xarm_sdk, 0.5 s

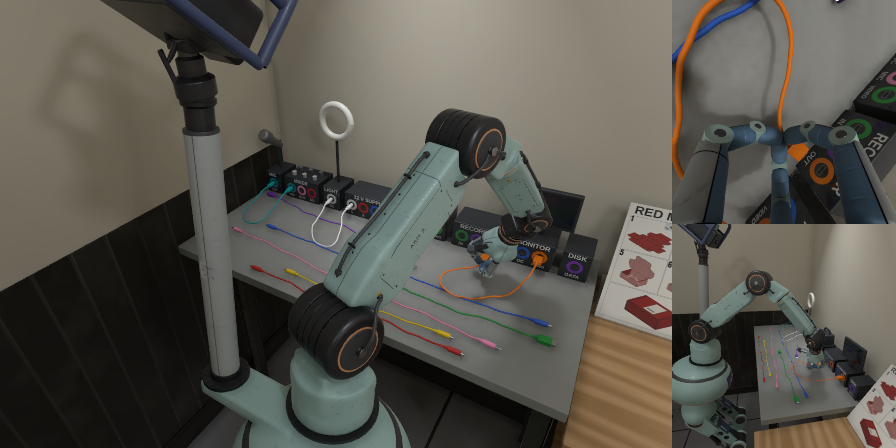R 544 -103 38, 23 38 -89, 89 28 35, 2, tips 0 -11 131, 8 4 135, -7 -2 132. Base. Camera -437 -279 786, 70 46 -54, 52 -85 -4
arm.set_servo_cartesian([544.4, -103.1, 38.4, 158.4, -16.2, 113.5])
arm.set_gripper_position(10)
arm.move_thumb(0.0, -10.7, 131.4)
arm.move_index(7.7, 4.3, 134.9)
arm.move_middle(-6.8, -2.2, 132.0)
base.move(0.0, 0.0, 0.0)

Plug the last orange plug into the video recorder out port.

arm.set_servo_cartesian([578.4, -104.3, 40.4, 157.7, -17.6, 114.2])
arm.set_gripper_position(0)
arm.move_thumb(0.0, -5.5, 128.1)
arm.move_index(-6.6, -4.1, 123.1)
arm.move_middle(6.2, -4.1, 123.9)
base.move(0.0, 0.1, 0.0)
